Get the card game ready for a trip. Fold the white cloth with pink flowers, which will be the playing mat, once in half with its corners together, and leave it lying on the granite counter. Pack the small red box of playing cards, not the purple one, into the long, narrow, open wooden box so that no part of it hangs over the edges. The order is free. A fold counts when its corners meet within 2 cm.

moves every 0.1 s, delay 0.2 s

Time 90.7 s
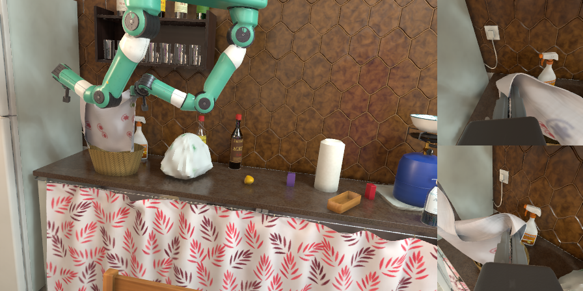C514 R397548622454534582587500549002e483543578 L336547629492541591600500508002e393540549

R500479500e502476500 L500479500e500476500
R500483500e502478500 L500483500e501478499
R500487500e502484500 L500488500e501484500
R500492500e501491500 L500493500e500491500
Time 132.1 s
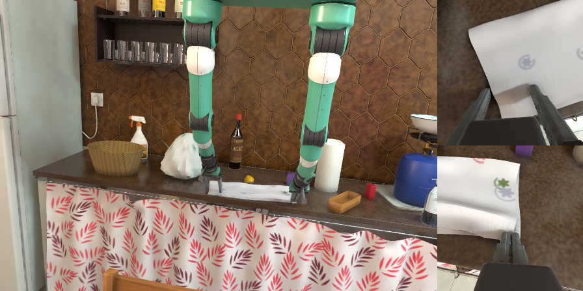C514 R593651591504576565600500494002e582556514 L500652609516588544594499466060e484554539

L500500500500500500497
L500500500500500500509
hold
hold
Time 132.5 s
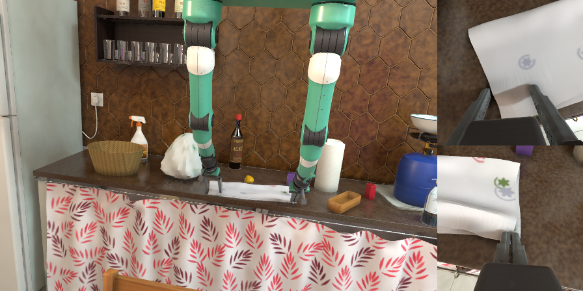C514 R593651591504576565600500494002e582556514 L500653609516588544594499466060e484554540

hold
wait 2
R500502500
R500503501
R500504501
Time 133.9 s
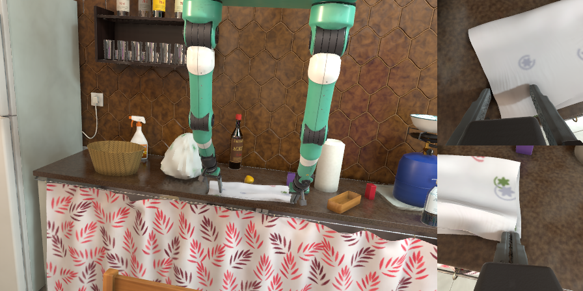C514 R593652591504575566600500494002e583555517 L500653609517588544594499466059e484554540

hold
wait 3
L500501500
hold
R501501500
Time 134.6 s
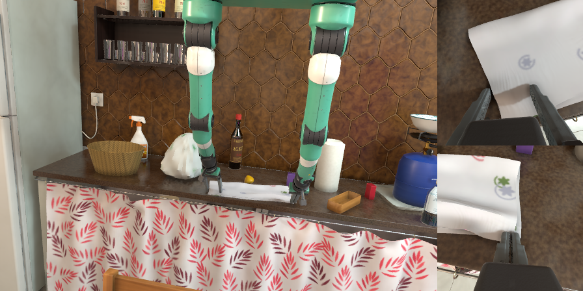C514 R593652591504576565600500494002e583555516 L500653609516588544594499466059e484554539

R504501501
R507501502
R509500502
R509500502
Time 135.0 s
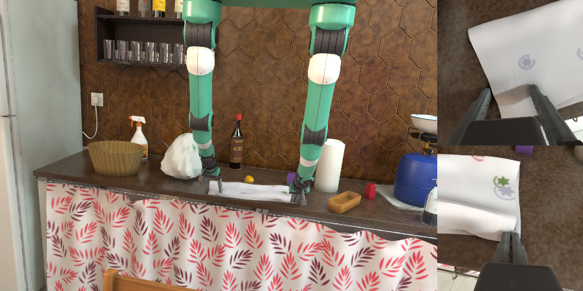C514 R594652591504576565600500494002e583555517 L500653609517588544594499466060e484554539

R507500502
hold
hold
hold
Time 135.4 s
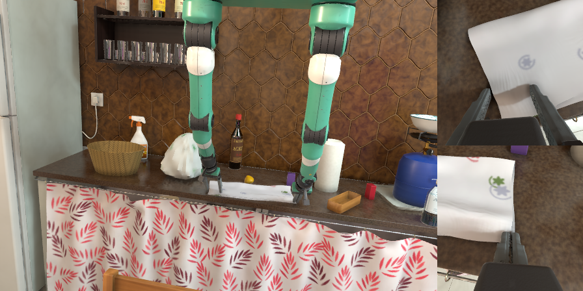C514 R596652592504576565600500494002e584555518 L500653609517588544594499466059e484554539

R499496501501500500500 L500496500
R499491500 L500491500
R500484501500500500500 L500484497
R502478503 L499479494
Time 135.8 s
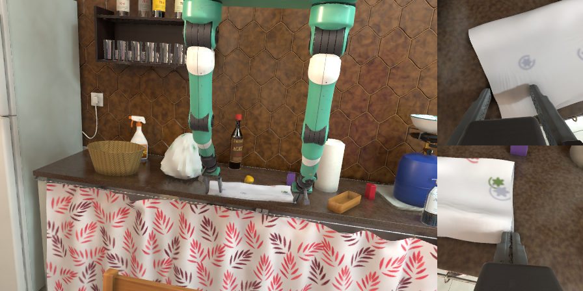C514 R596652592504575566600500494002e584555518 L500652609517588544594499466059e484554539

R503475505 L499476491
R502476506 L498476488
R501480507 L498480488
R501485506 L499485490
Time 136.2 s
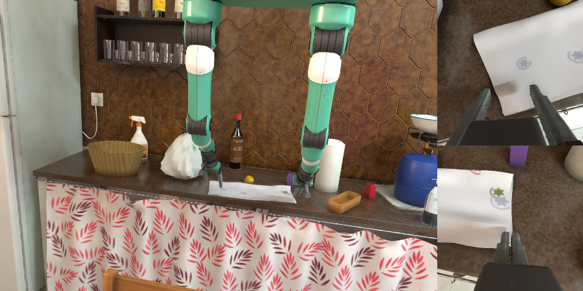C514 R597644593504575566600500494002e582556510 L500644607516588544594499466059e483556530

R500491504 L499492495
L500496498
L500499500
hold
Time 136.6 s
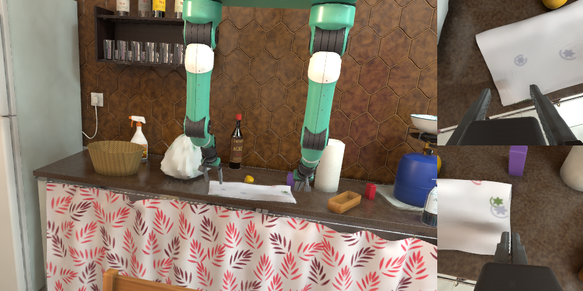C514 R597639595504575565600500494002e581557507 L500639603516588544594499466059e482557523

hold
R500493506502499500540 L497496492501499500500
R499485513504498500540 L494492483502497500500
R498475521506496500540 L490486469504495499500
R497468527508494500540 L488482460504494499500
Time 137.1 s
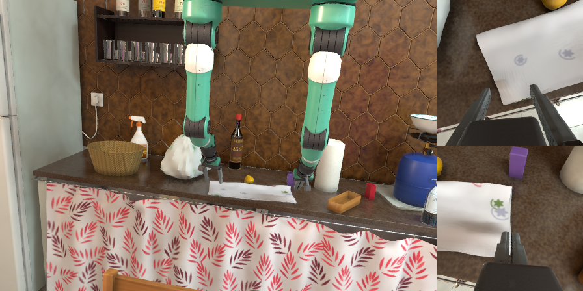C514 R597637597503574567600500494008e581557507 L499638602516588545594500467059e481557521

R496463531509493500532 L486479453504494499500
R496462532510493500500 L486478452503494499500
R495462532510493500500 L485479451502494499500
R495463531510492500500 L486480453502494500500
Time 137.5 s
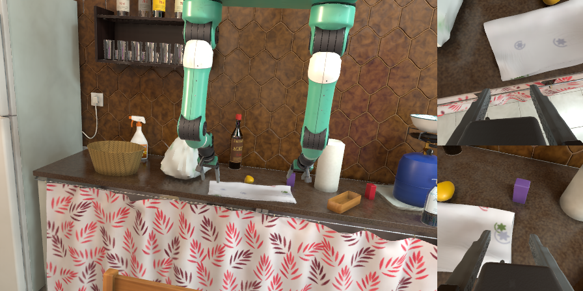C514 R595626606498568573600501502061e581557508 L495632587513586550597500474059e479555504

R496468526508493500500 L488483460501495500500
R497475520506495500500 L491487469500496500500
R499486511 L495492483
R499494505502499500500
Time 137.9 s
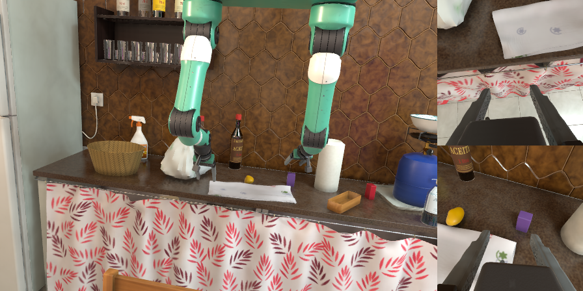C514 R593613617491559580599500511061e582556512 L491624571510585552598500481059e475548485

R500499501 L499499499
hold
hold
hold
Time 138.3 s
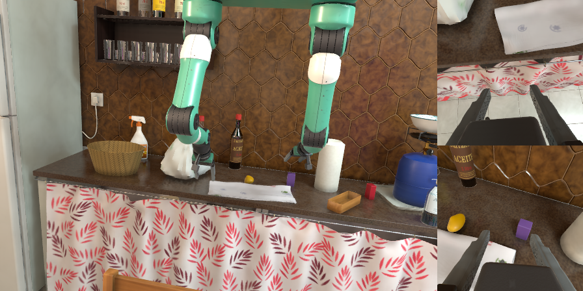C514 R593611619490557581599500512061e583556513 L490623568509585552598500482059e473546481

hold
B501495500
B502487500
B503477501
B504467501
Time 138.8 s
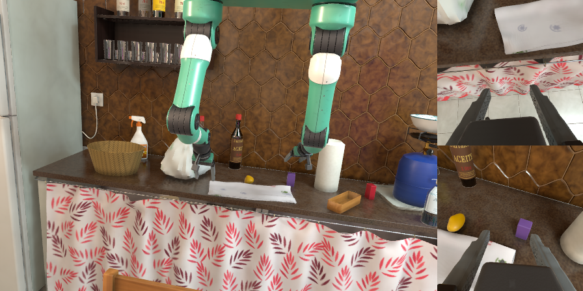C514 R594611619490557581599500512061e583556513 L491623568509585552598500482059e474546481

B505458501
B506451501
B507445501
B508440501
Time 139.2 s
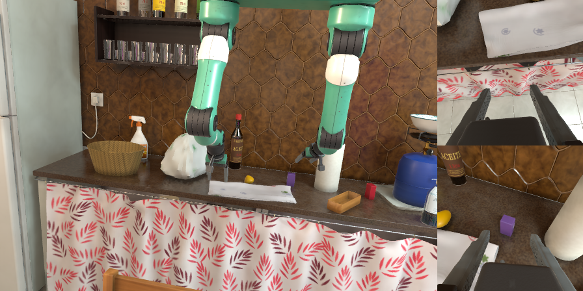C514 R609611618490557581599500512061e597556512 L506623567509585552598500482059e488546480

B509436501
B509433501
B509431502
B509432502
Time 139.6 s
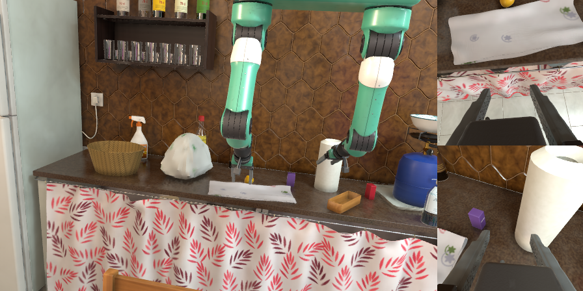C514 R636611617490557581599500513061e622556511 L533623565509585552598500482059e513546478

B508434501
B508436501
B508440501
B507446501
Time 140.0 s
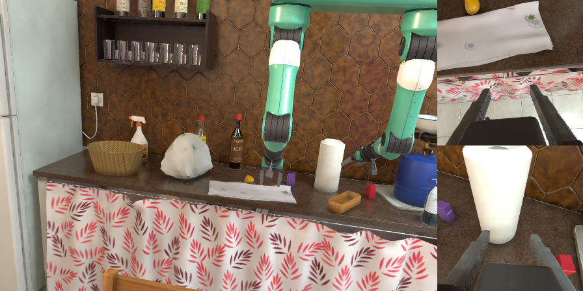C514 R665611616489557581599500513061e652556510 L562623564509585552599500483059e543546477

B506453501
B505460501
B504469501
L499500500 B503478501
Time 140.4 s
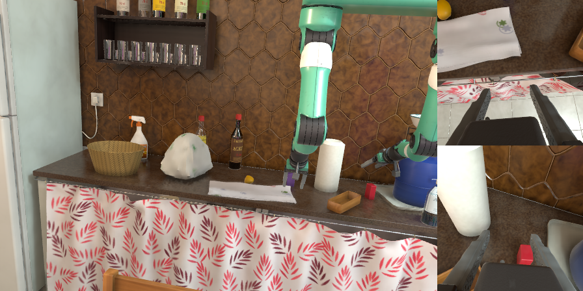C514 R687611615489557581599500514061e676556509 L585623562509585552599500483059e567546475

B502488500
hold
hold
hold
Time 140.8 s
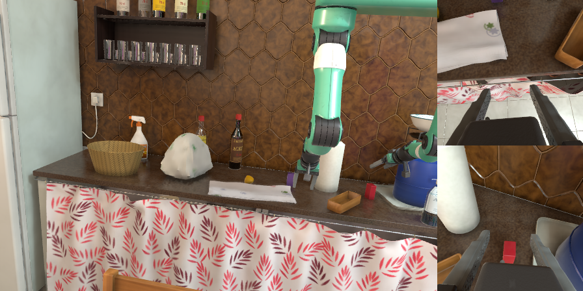C514 R696611615489557581599500514061e687556509 L594623562509585552599500483059e578546475

hold
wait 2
R500501500 L500501500
R500506500e500506500 L500506500e500506500
R500514500e500515500 L500514500e500515500
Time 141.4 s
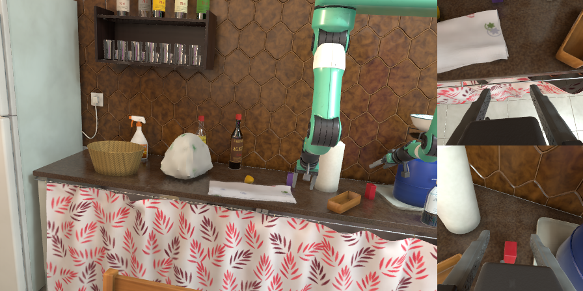C514 R695611615489557581599500514061e686556509 L593623562509585552599500483059e578546475

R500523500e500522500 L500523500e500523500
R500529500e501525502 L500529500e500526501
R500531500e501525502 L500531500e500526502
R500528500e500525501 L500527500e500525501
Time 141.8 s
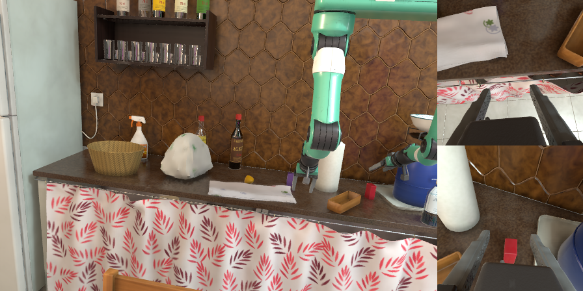C514 R695615615489557581599500514061e687560509 L593628562509585552599500483059e578550475

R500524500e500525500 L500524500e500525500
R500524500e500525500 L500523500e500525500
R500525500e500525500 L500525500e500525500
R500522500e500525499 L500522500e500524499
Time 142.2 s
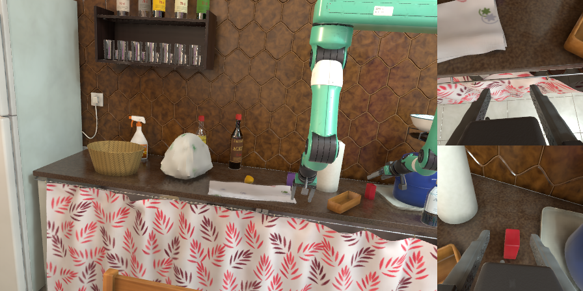C514 R695626615489557581599500514061e687569509 L593638562509585552599500483059e578560476

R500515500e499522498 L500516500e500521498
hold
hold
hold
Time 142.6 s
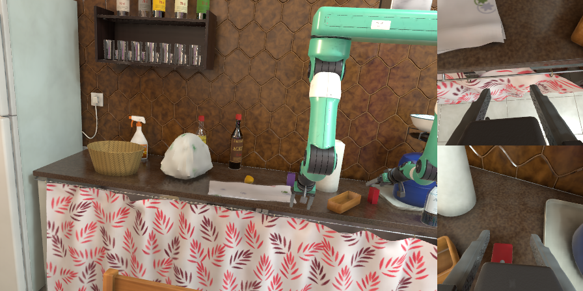C514 R695634615489557581599500514061e687579509 L593646562509585552599500483059e578568475

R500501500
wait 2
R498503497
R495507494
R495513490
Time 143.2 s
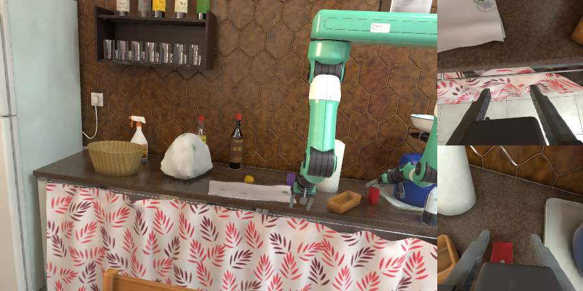C514 R695634615489557581599500514061e687580509 L593647562509585552599500483059e578569475

R496516488500501500500
R499517487
R500516488
R501513491
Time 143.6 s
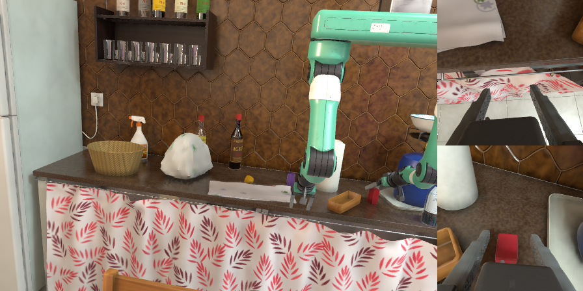C514 R694638612489557581599500513061e686580507 L593647562509585552599500483059e578569475

R501510493
R501506496
R500503498
hold
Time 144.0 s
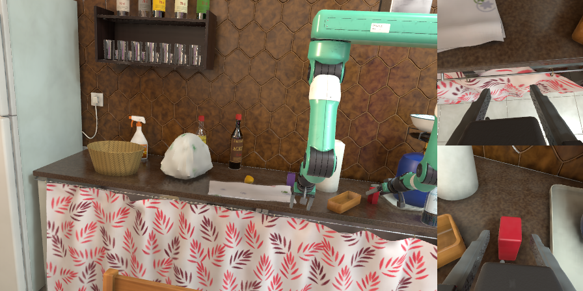C514 R694643608489557581599500513061e686580505 L593647562509585552599500483059e578569475

hold
hold
R500500500500500500495
hold
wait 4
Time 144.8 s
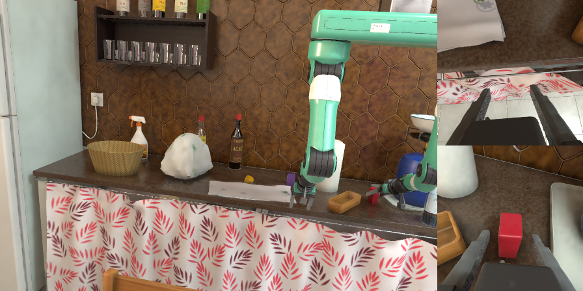C514 R694644608489557581599500513061e686580505 L593647562509585552599500483059e578569475

hold
R500500500500500500495
hold
R500500500500500500495
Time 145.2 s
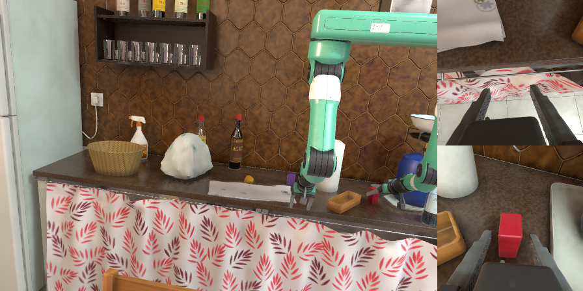C514 R694644608489557581599500513052e686580505 L593647562509585552599500483059e578569475

hold
R500500500500500500495
hold
R500500500500500500495
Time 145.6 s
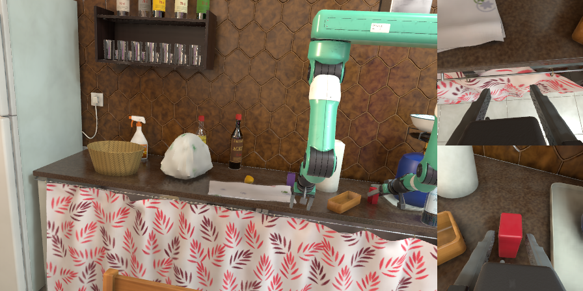C514 R694644608489557581599500513042e686580505 L593647562509585552599500483059e578569475

hold
R500500500500500500495
hold
R500500500500500500495
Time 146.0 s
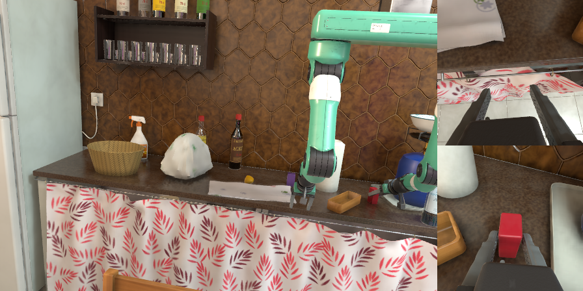C514 R694644608489557581599500513032e686580505 L593647562509585552599500483059e578569475

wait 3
R500500500500500500495
hold
hold
R501489499504501496500
R502476499509502492500
R500463497515504489500
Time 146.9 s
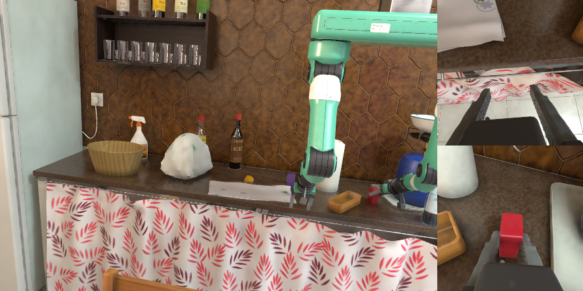C514 R694644608489557581599500513029e686580505 L593647562509585552599500483059e578569475

R496457496518505489500
R487465494517506494500
R479477494515507502500
R475486495513509516500
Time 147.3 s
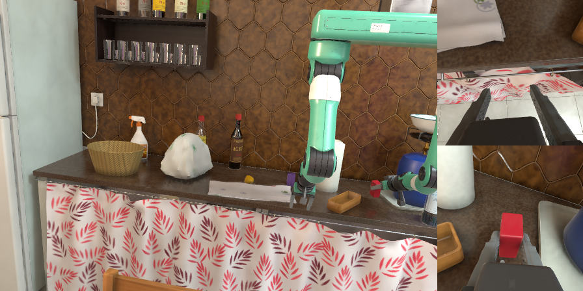C514 R694633607499545589599487508029e683581497 L593647562509585552599500483059e578569475

R475490496511512527500
R479493496510514534500
R483495496508514537500
R487497497507513538500
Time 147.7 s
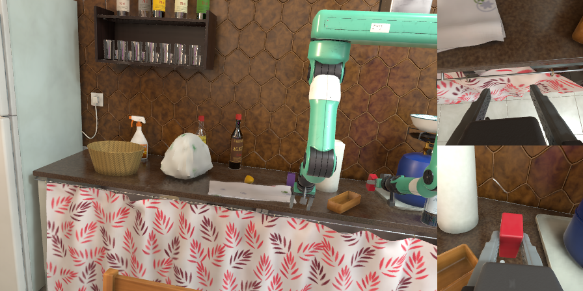C514 R686626604505530595600502494029e683580491 L593647562509585552599500483059e578569475

R490497498507513539500
R491498498506513539500
R491498498505513539500
R492498498505513539500
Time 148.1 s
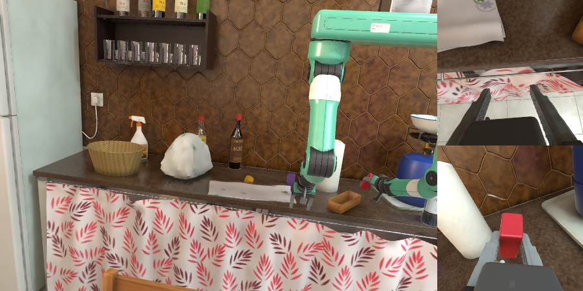C514 R681625603509525596585549480029e684580490 L593647562509585552599500483059e578569475

R493499498505514539500
R494499499505514539500
R495499499504514539500
R495500498504515539500
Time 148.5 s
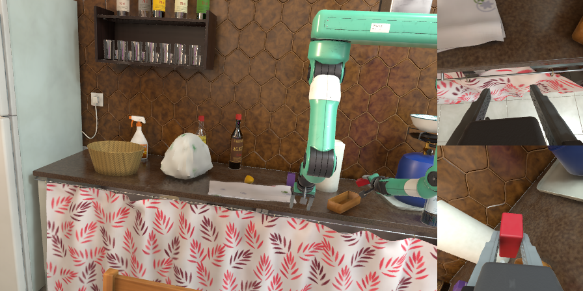C514 R678624602513525596546584471029e685580491 L593647562509585552599500483059e578569475

R494501498503515538500
R494501498503516538500
R496501499503516538500
R496501498503517538500
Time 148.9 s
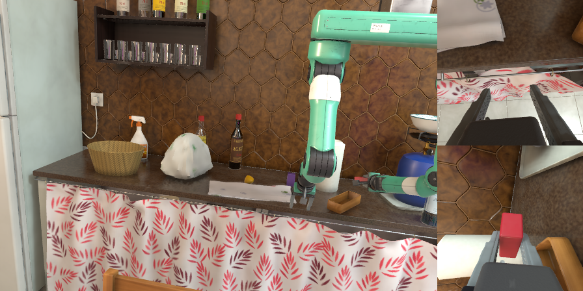C514 R676624601517530594494595471029e686580492 L593647562509585552599500483059e578569475

R495502498503517537500
R494502498503518537500
R494502498503519537500
R494502498502520536500
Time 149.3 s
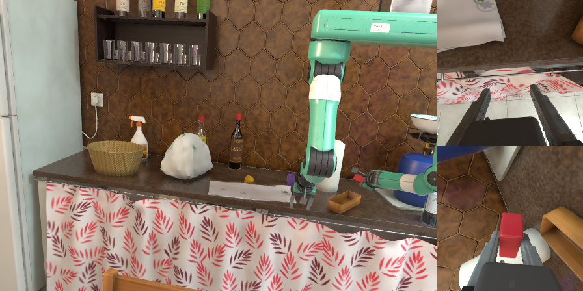C514 R675625601521537590444581480029e685580493 L593647562509585552599500483059e578569475

R494502497501521536500
R493503497501521535500
R492503497501522535500
R492503497500523534500
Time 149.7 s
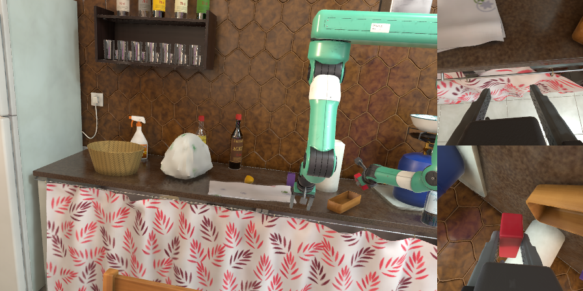C514 R672626600524546585411546500029e685581495 L593647562509585552599500483059e578569475

R491503496499524534500
R490503496498525533500
R489504495497526532500
R488504495496527531500
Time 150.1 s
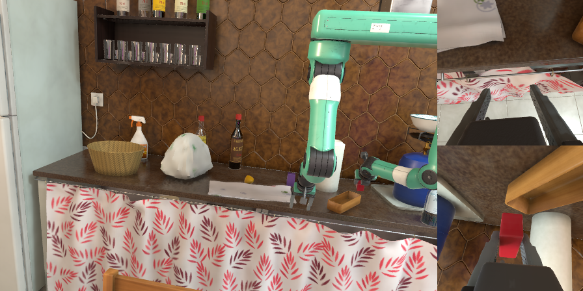C514 R670627598524558578404504527029e683581498 L593647562509585552599500483059e578569475

R486505494495528529500
R482505492492529525500
R478506491489528520500
R475507490486521510500
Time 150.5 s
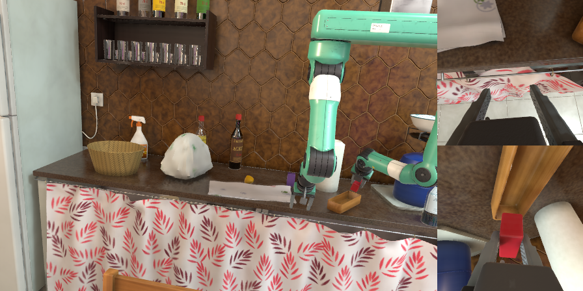C514 R665629596523572566424471558029e680580503 L593647562509585552599500483059e578569475

R474508490485512500500
R475507490485500489500
R476505491486492482500
R480503493489487481500
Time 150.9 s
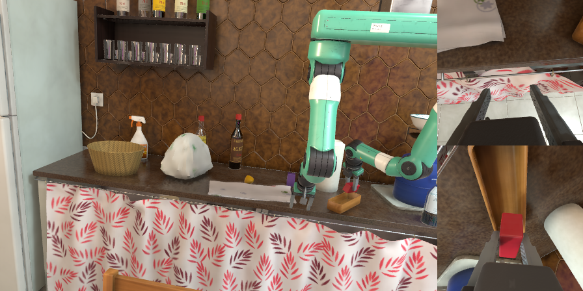C514 R657631592527584546449473581029e672578514 L593647562509585552599500483059e578569475

R484502495492487484500
R492501497496492490500
R497501499498496496500
hold
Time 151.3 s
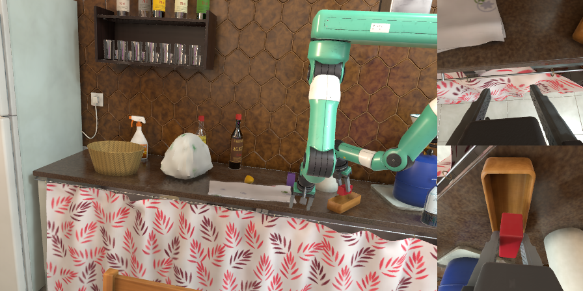C514 R649633589541583538436497576029e662574521 L593647562509585552599500483059e578569475

hold
hold
R499507496
R498515493
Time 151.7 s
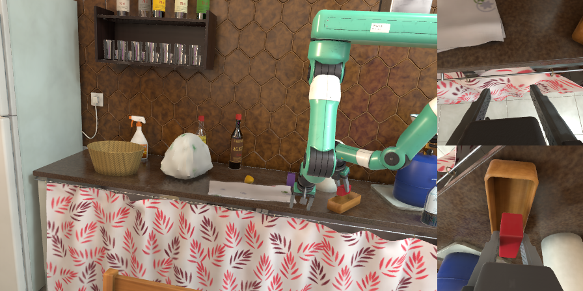C514 R648633589543582538433500574029e661573522 L593647562509585552599500483059e578569475

R498521493500499501500
R498520495
R499514498
hold
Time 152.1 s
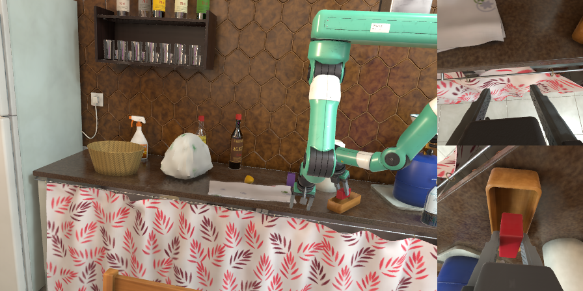C514 R648637587543582539433500574029e661573521 L593647562509585552599500483059e578569475

hold
hold
R500500500
R500502500
R500505500
